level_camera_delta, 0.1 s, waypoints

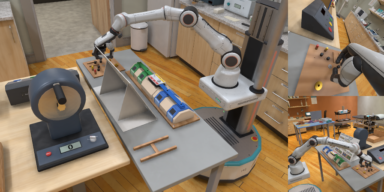R -255 780 1487, 1 100 0, -100 1 -7, 7, tips 24 46 155, 25 88 157, 9 62 105, -14 57 94, -30 55 85. Base. Camera 825, 1 59 81, 100 -2 0

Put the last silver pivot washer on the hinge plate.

R499503500500500501499t500501500i500499500m501500499r500500500l500500500 B500499500
